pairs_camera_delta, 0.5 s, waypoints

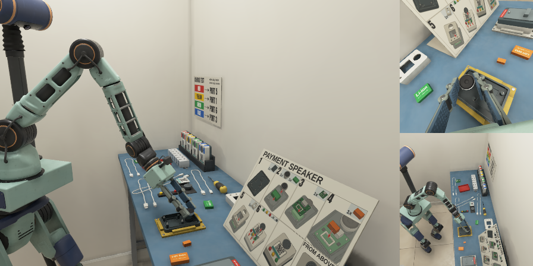R -46 262 981, 64 76 -12, -41 20 -89, 38. Base. Camera 1348, 0 -98 -22

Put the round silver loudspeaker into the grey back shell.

position x=+1 y=+4 z=+1 grip=-38
